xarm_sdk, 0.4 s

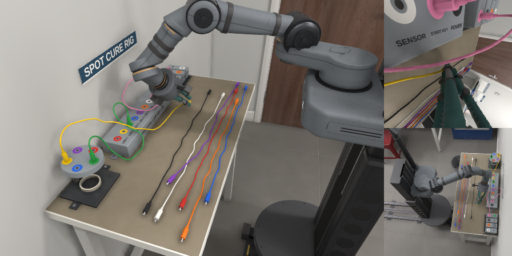R 569 -60 42, -21 -66 -72, 61 -67 43, 16. Base. Camera 234 837 632, 26 -75 -61, -95 -32 -1
arm.set_servo_cartesian([569.1, -59.7, 41.7, 149.5, 33.0, 24.7])
arm.set_gripper_position(104)
base.move(0.0, 0.0, 0.0)

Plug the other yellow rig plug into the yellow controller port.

arm.set_servo_cartesian([587.3, 2.4, 114.4, 160.0, 10.4, 15.5])
arm.set_gripper_position(41)
base.move(-0.1, 0.0, 0.0)
